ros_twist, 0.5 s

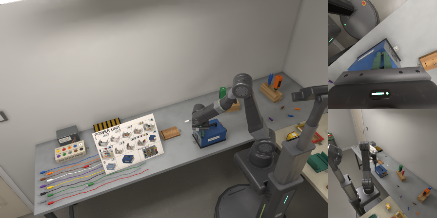R 339 283 125, -5 -11 -99, 50 86 -12, 8. Base. Camera -732 833 1470, 71 -20 -67, -33 -94 -8

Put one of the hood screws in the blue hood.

twist: {linear: {x: 0.000, y: -0.001, z: -0.013}, angular: {x: 0.00, y: 0.00, z: 0.00}}
gripper: {position: 0.000}
cmd_vel: {linear: {x: 0.000, y: 0.000}, angular: {z: 0.000}}
